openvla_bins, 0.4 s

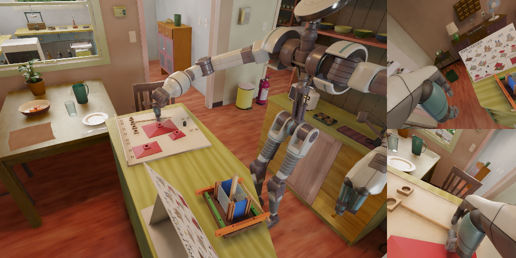R -247 -71 1531, -2 83 56, -22 -55 80, 6, tips 24 40 133, 27 77 135, 8 55 93. L 394 194 574, -3 83 56, 77 -34 54, 15, tips 21 -33 153, 23 -83 155, 8 -54 93. Base. Camera 822, 2 -83 -56

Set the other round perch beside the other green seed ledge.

127 125 134 128 128 128 14 128 128 128 128 128 128 128 128 128 128 128 128 128 128 128 31 128 128 128 128 128 128 128 128 128 128 128 128
